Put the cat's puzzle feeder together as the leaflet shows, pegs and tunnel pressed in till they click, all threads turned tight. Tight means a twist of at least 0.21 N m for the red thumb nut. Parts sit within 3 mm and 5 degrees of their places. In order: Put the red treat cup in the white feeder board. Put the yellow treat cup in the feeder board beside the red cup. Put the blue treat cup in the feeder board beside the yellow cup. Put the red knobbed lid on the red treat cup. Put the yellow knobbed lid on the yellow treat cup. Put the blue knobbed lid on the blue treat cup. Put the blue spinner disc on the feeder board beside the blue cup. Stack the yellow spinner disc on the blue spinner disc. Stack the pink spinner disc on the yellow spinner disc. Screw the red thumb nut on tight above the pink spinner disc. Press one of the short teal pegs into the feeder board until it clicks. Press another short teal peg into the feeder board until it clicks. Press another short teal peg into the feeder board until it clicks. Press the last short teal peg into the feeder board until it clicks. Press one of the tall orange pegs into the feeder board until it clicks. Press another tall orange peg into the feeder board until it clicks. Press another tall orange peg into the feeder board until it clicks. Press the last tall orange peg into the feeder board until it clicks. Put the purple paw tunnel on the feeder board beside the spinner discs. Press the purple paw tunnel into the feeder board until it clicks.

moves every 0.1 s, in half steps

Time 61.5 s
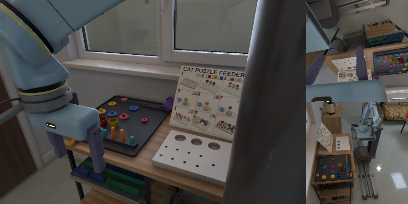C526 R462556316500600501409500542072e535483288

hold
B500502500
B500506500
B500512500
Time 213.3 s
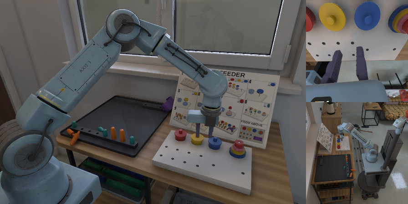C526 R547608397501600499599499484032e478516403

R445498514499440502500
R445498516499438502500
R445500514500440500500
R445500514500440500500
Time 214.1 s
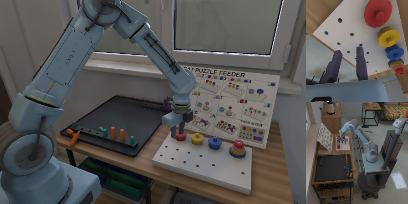C526 R522608404501600500570500571032e466500395

R445500514500438500500
R445500514499438502500
R443500513497438501500
R443502513500440500500
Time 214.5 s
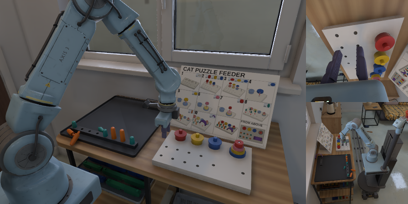C526 R510609407501600499529501596032e461495391

R443502515500440500500
R445502514500438500500
R443502515499436502500
R444504512499438502500
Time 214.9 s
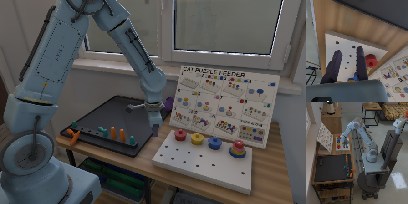C526 R499609410501600499488501599032e457492388

R445504514500438500500
R445504516500438500500
R445504514500440500500
R443506513500440500500
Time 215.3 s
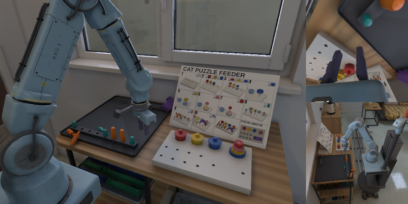C526 R487610413501600499443501582032e453489387

R443506513499440502500
R448506513499440502500
R455508511500448500500
R468514509500466500500
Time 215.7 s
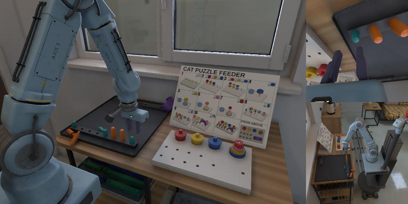C526 R474612416501600499412501547032e451488387

R482520505500480500500
R494516500
R498506499
hold
hold
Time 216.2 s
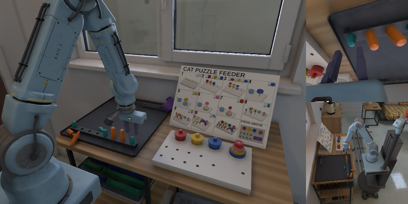C526 R473615416501600499409501542032e451490389

R500510500
R500522500
R500534500
R500538500
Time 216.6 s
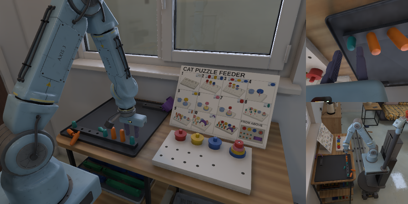C526 R473618416501600499409501542032e454492393

R500534500502500501500
R500526500
R503516499
R505508497
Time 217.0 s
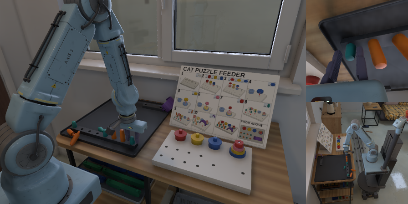C526 R473625416500600500409500542032e458496396

R505502497
hold
hold
R500500500500500500468
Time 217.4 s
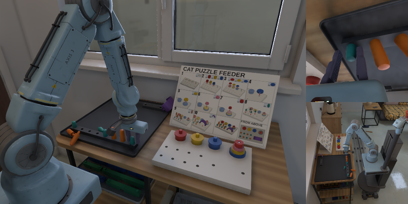C526 R473625416500600500409500542032e458497396

hold
hold
hold
hold
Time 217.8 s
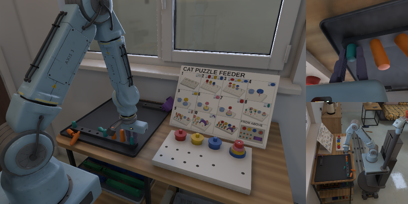C526 R473625416500600500409500542019e458497396

hold
hold
hold
R500484500
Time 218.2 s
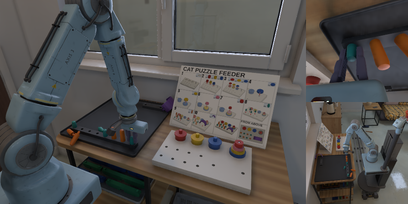C526 R473625416500600500409500542019e458497396

R500464500
R501436503
R508420509
R526432525500498500500
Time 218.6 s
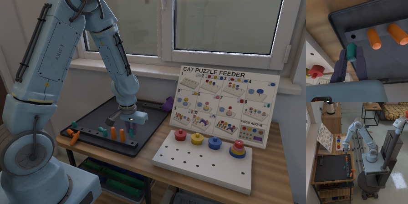C526 R474613417501600500409501542019e452489387

R549458543
R574480553
R587492549
R595498530
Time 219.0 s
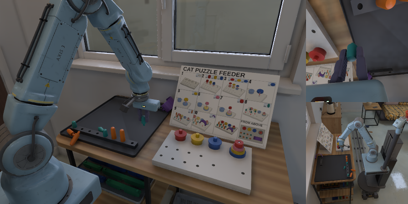C526 R489606427501600500409501542019e456491388

R600498509
R596498476e553520479
R587498450
R569500427
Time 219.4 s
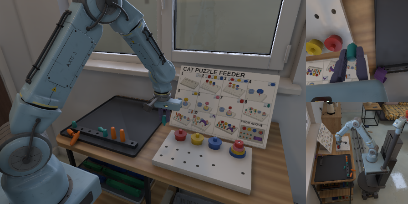C526 R507606424501600500409501542019e468496385

R552504416
R535512417
R523522428
R511538453
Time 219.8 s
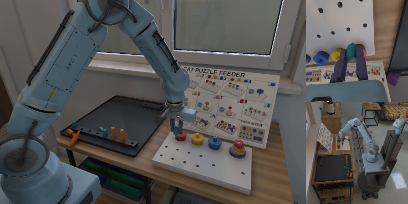C526 R518608406501600500409501542019e473496376

R505550478
R502548494
R501536498
R500518500
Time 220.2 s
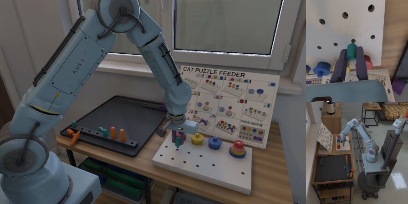C526 R519618402501600500409501542019e479501377

hold
hold
hold
hold
R497502501
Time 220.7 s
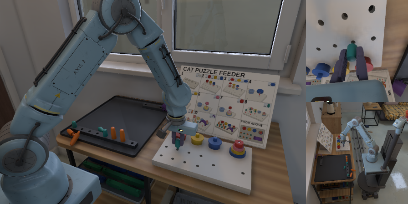C526 R519619402501600500409501542019e479501378

R497504501
R500508500
R500512500
R500512500
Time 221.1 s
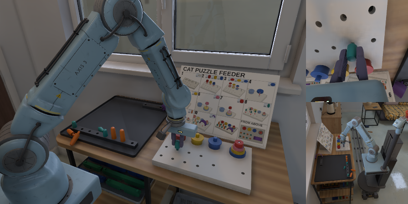C526 R519621402501600500409501542019e480502378

R500510500
R500512500
R500516500
R500516500
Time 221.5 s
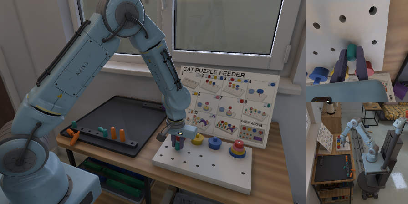C526 R519623402501600500409501542019e481503379

R500516500502500501500
R500518500
R500516500
hold
R500504500
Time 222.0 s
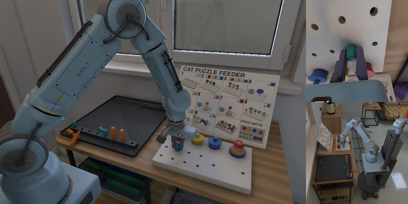C526 R519624402501600501409501542019e482504379

R500500500
R500498500
hold
hold
R500498500500500500511
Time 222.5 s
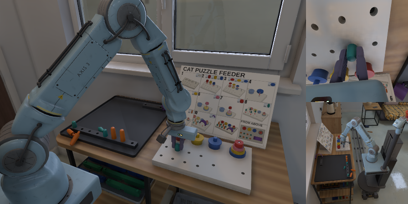C526 R519624402500600501409500542019e482504379

hold
hold
hold
hold
R497496501
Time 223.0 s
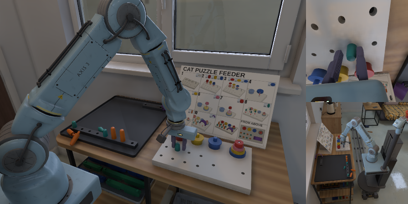C526 R519624402500600501409500542030e482504379

R497490501
R497478501
R493464502
R479450506
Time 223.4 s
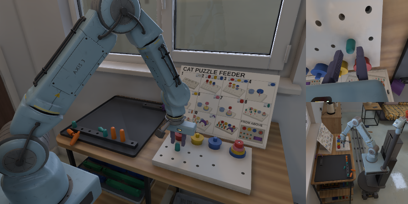C526 R517617403501600501409500542030e479501377

R462448515
R435462526
R414476534498500499503
R402484536
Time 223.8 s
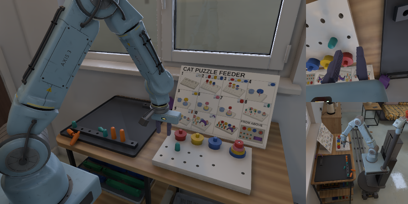C526 R502610409501600500409501542033e467493379

R401488536
R398492537
R398496537
R401500536
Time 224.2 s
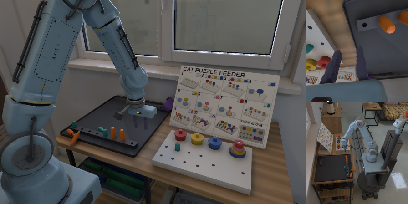C526 R479608417501600500409501542033e454488383

R398500537
R402502536
R400502538
R402502538
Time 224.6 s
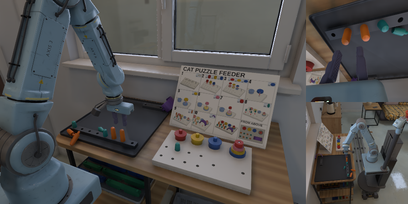C526 R460609424501600500409501542033e441486389

R405506535498500499500
R422512528
R438518522
R467526513
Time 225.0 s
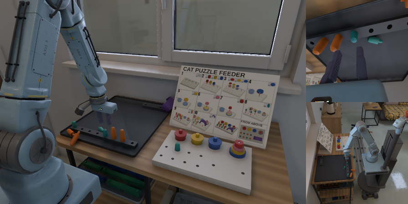C526 R442611430502600500409502542033e431487395

R488528505
R500516500
R500504500
hold
hold
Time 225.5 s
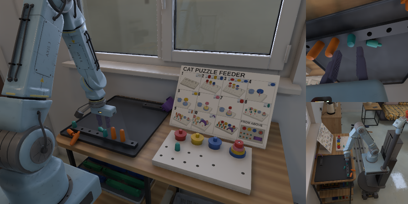C526 R441615431502600500409501542033e431489399

R500510500
R500522500
R500532500
R501538498502500501500
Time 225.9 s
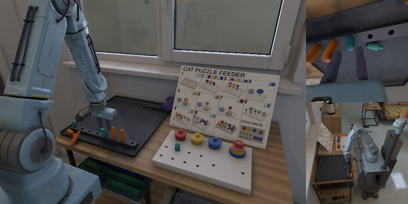C526 R441618431501600500409501542033e432492403

R500534500
R502526501
R504514499
R508508496
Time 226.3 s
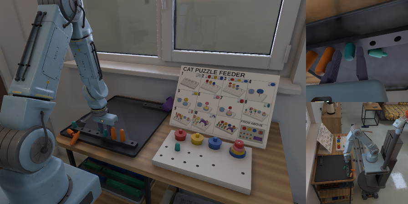C526 R441625431501600500409501542033e434496408

hold
hold
R500500500500500500467
hold
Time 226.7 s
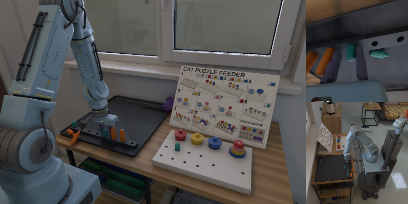C526 R442625431501600501409501542033e435496408

hold
hold
hold
hold
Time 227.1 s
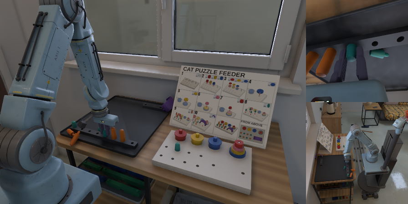C526 R442625431501600501409501542019e435496408

hold
hold
R500484500
R502464501
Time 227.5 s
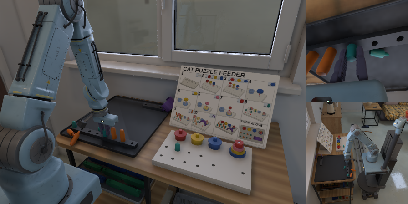C526 R442624431501600500409501542019e435495407

R509438505
R521422513
R545424525
R568438536
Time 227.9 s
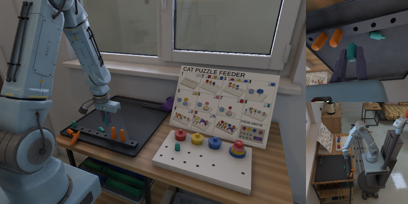C526 R445611432501600501409501542019e434487394

R582448541
R583452535
R589456530
R595460526
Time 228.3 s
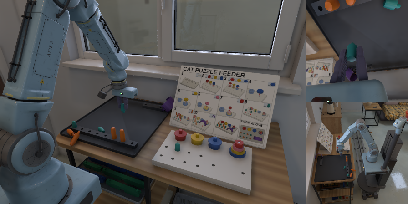C526 R463599440501600500409501542019e441487391

R598466516
R597472506
R600476496
R603482486
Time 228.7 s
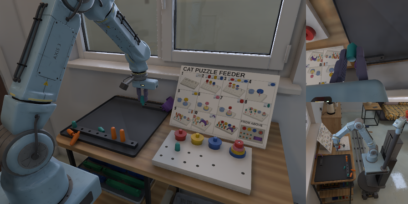C526 R488591443501600500409501542019e450490390

R600490475
R597496466
R594504456
R590510449
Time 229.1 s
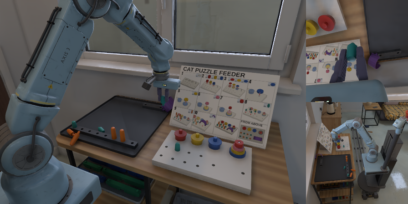C526 R507590437501600500409501542019e461494388

R582518440
R576524432
R567530427
R558534422
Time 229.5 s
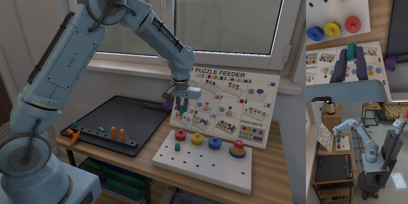C526 R525594423501600500409501542019e471497383

R549540419
R541544417
R535548415
R530548419
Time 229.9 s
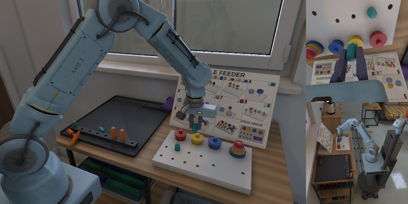C526 R535603405501600500409501542019e480501376

R522552438
R515554461
R507548479
R502536492
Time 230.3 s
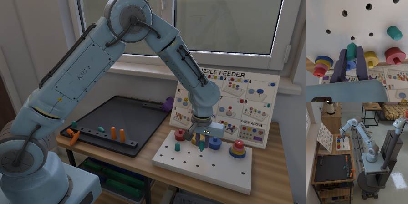C526 R540615393501600500409501542019e487506373

R500518500
hold
hold
hold
R500504500
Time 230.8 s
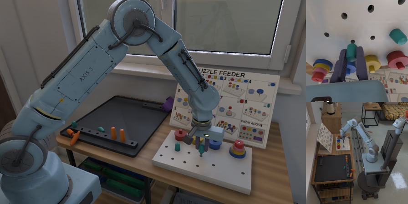C526 R540618392501600500409501542019e488507373

R499510502
R499512502502500501500
R500510500
R501510498
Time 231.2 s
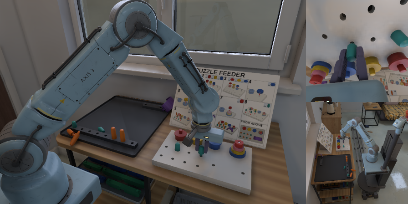C526 R540621392501600501409501542019e489509373

R500512500
R500512500
R500514500
R500516500
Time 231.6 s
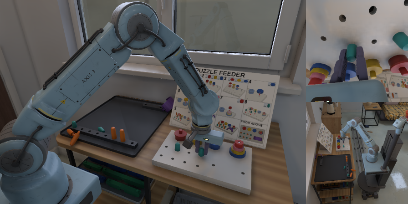C526 R540623392501600501409501542019e490510373

R500514500
R500518500
R500518500
R500516500
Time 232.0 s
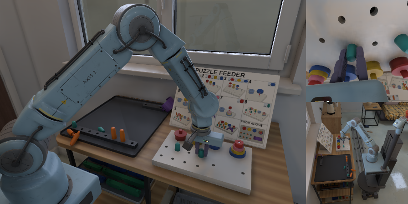C526 R540624392501600501409501542019e491511374

R500508500
R500504500
R500500500
R500498500
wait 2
R500498500500500500511
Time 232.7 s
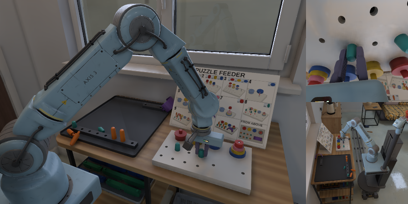C526 R540624392501600501409501542019e491511373

hold
hold
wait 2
R497498501
R495492503
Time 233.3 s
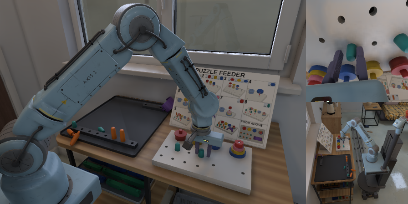C526 R540624393501600501409501542030e490510373

R497476501
R493464502
R474452511
R450450520
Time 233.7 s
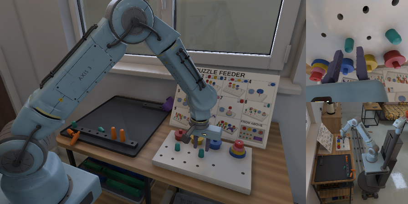C526 R537616394501600501409501542030e485505373

R425462531
R408480538498500499503
R398486543498500499503
R398488543499500502503
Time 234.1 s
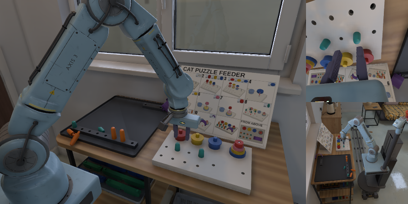C526 R521611400502600500409502542033e472496377

R399490541
R399494541
R399494541
R399494541
